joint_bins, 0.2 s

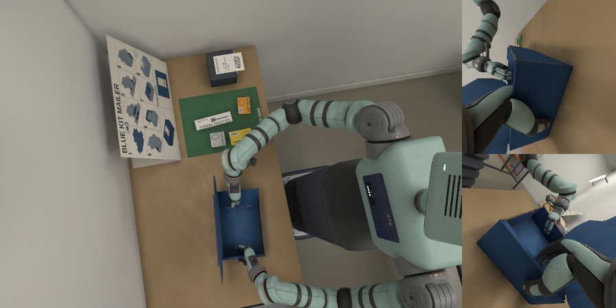R joints 35 31 -25 92 96 -87 -28, 484 -114 52, 15 8 -99, 9 99 9, 40, tips 13 13 104, 18 66 105, 3 66 106. L joints 23 18 -16 97 73 -81 -60, 503 107 23, 57 -4 -82, 9 100 1, 5, tips 11 -29 104, 18 -46 104, 3 -47 105. Torso joints 314. Base. Camera 516 -93 1209, -5 -15 -99, -98 18 2

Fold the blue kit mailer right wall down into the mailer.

126 129 118 141 96 130 139 105 128 134 127 128 125 128 128 126 128 128 128 128 128 128 128 128 0 128 128 128 128 128 128 128 128 128 128 128 128 128
